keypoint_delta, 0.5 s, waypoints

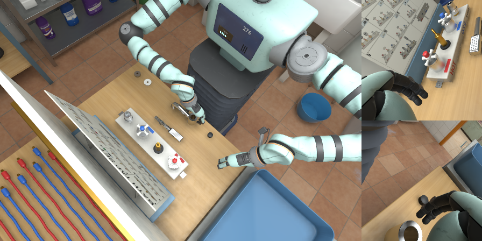R 125 815 358, -11 99 9, 78 14 -61, 52, tips 12 7 105, 20 71 105, 5 72 105. L 236 729 140, 0 100 0, 98 0 21, 45, tips 12 -11 104, 20 -68 105, 5 -68 105. Base. Camera 881, 8 92 38, 100 -9 0

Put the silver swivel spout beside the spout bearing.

R500517500511501491488497508t500507500i500491500m500491500 L500500499504500503495500502t500500500i500500500m500500500 B500500500
